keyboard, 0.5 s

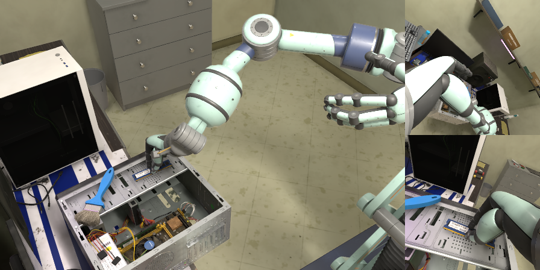R -155 792 719, -27 96 -7, -48 -7 87, 1, tips 15 35 125, 16 57 126, 7 45 63, -10 43 56. L 236 355 506, -67 18 72, 67 -27 69, 96, tips 15 12 123, 21 -106 124, 4 -106 125, -13 -107 122. Camera 1598, -1 68 73, 100 1 0

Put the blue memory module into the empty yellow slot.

R> a5 r5 w7 i13 q2 j8 x1 middle 0 0 3 ring 0 0 3
